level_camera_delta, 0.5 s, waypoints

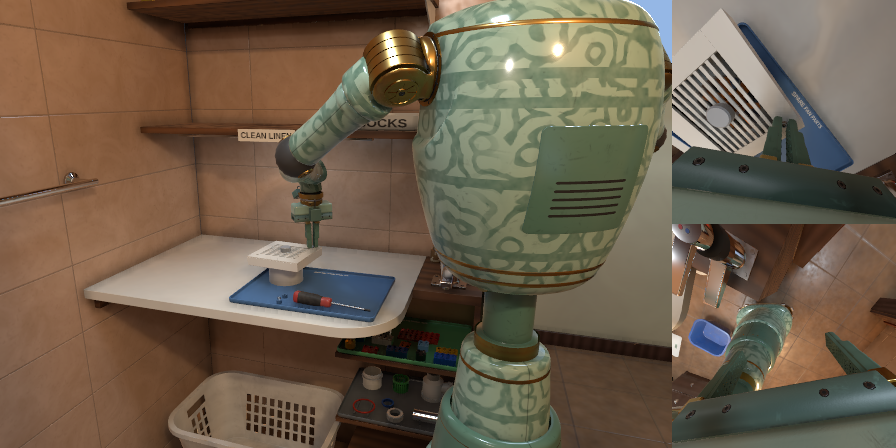R 465 313 1133, 0 100 0, 92 0 40, 110. L -71 409 1310, 1 100 1, 94 -1 33, 8. Base. Camera 514, 0 26 97, 100 0 0

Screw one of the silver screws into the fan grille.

R500500500 L500501500500588502497 B500500500
